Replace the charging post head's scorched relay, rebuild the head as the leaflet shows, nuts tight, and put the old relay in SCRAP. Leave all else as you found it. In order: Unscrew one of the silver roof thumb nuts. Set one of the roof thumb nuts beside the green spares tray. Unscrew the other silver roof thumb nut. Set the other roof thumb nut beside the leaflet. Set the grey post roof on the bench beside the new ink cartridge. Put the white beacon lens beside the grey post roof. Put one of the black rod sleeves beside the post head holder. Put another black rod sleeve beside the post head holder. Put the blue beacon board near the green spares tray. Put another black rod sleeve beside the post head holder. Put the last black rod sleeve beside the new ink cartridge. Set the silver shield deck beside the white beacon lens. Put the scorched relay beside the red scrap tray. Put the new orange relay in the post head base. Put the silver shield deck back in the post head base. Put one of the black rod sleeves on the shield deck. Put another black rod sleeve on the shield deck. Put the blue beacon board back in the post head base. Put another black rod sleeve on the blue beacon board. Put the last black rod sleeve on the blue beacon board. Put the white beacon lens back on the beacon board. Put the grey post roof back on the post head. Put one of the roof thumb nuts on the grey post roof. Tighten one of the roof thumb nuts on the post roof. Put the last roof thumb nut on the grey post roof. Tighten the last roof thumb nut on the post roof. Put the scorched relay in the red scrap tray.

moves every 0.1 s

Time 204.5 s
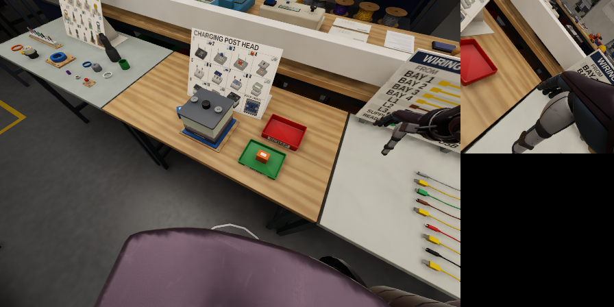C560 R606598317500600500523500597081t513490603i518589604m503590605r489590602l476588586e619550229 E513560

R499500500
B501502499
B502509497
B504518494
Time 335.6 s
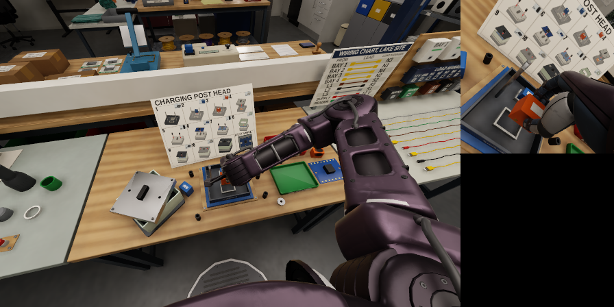C551 R497635327500600499478501598026t512519604i519558605m505558605r492535547l482535543e563560317 E487552

R501540498
R500524498
hold
R500500499
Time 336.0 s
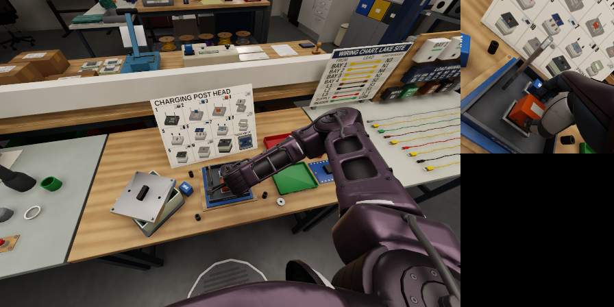C551 R498644327500600500478500598026t512519604i519558605m505558605r492536547l482535543e561567317 E487552

hold
hold
hold
R499503500
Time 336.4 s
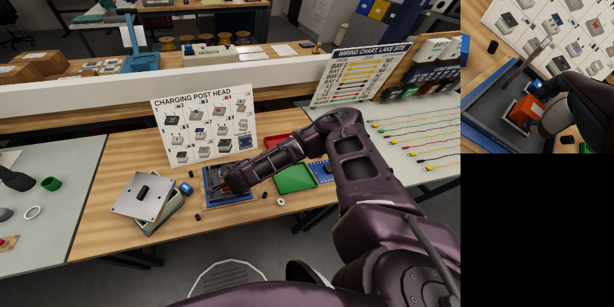C551 R498644327500600500478500598026t512519604i519558605m505558605r492536547l482535543e562567317 E487552

R499507500
R499507500
R499507500
R500509499
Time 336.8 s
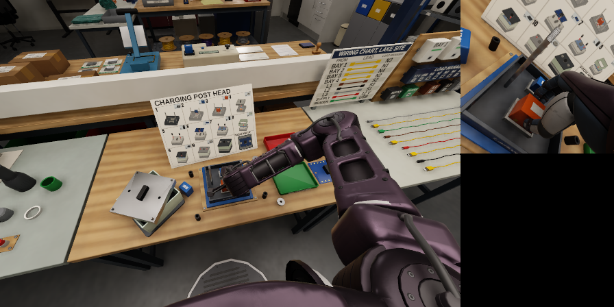C551 R497648328500600500478500598026t512519604i519558605m505558605r492536547l482535543e561570316 E487552

R500510499
R500506499
R499502499t503528490m500485493r500501500
hold
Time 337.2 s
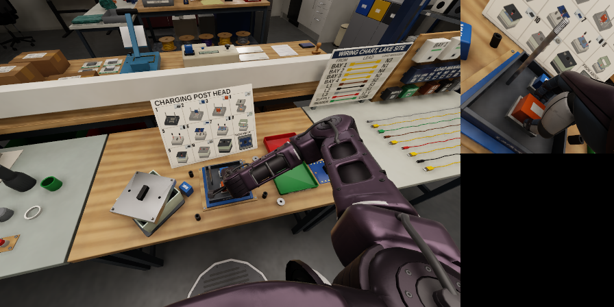C551 R498650328500600500478500598026t512519604i519558605m505558605r492536547l482535543e561572316 E487552

hold
R499501499t501515496i500492498m500493497
R499502499t499500500i500501500m500500501r500499500
Rt500498500i500502500m499502501
R499501499t500496500i499505500m499504501
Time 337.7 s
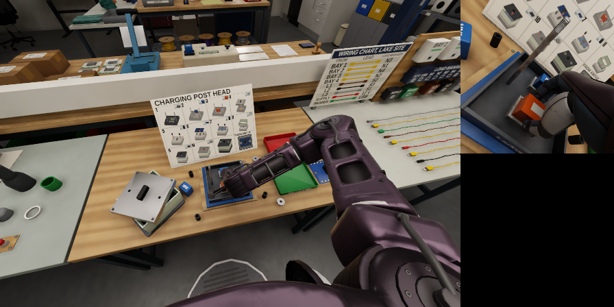C551 R497650328500600500478500598030t512517604i519559605m505559606r492536547l482535543e561572316 E487552

Rt500493500i500508500m500507500r500500501l500500501
R500496500m500507499r500500502l501498502
R500482499t501497500i501503500m501504499r500499505l501498504e502485503
R499467499t501500500r500499504l500499503
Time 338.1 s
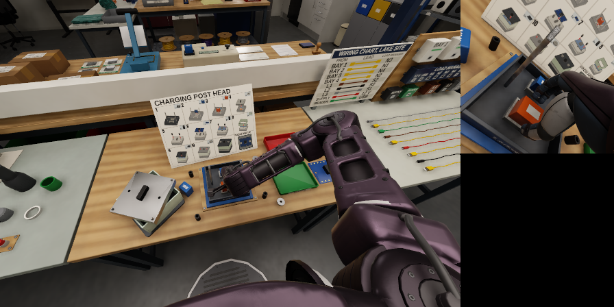C551 R498647328500600500478500598043t512511604i519567605m505566605r492535549l482533545e561569316 E487552

R499455500t501502500l500500502
R498448499500499499500r500499503l500500503
R494449498500495499500e504465501
R487454497500491500500l500500502
